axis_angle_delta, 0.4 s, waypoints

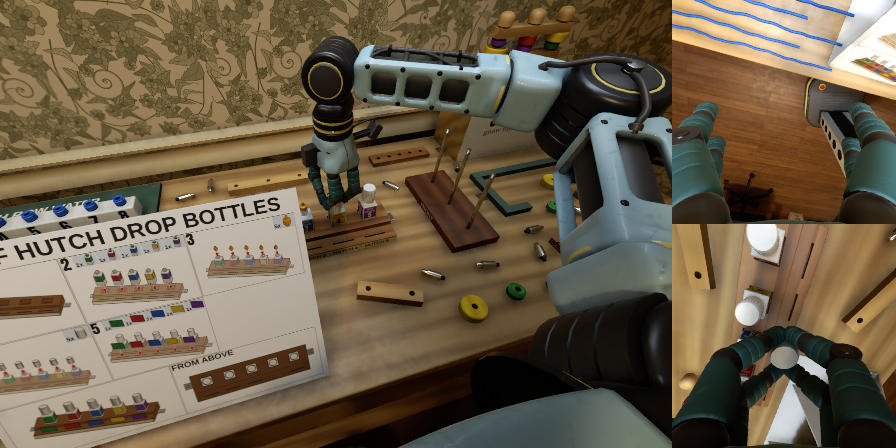R 478 -245 139, -1 0 -100, -100 -4 1, 0, tips 19 -5 131, 19 7 131, -19 6 131, -19 -6 131. L 329 403 241, 0 0 -100, 0 -100 0, 112, tips 19 66 131, 19 -66 131, -19 -66 131, -19 66 131. Base. Head -30 48. Camera 121 -40 519, 58 -34 -74, -51 -86 0

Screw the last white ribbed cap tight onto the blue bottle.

right position: 5.5 3.9 1.3; rotation: 0.02 -0.02 1.00 19.4; thumb: 0.0 0.6 -0.2; index: 0.0 -0.9 -0.4; middle: 0.0 -0.9 -0.3; ring: 0.0 0.9 -0.3
left position: 0.0 0.1 0.0; rotation: -0.99 0.09 0.11 0.1
base: 0.0 0.0 0.0
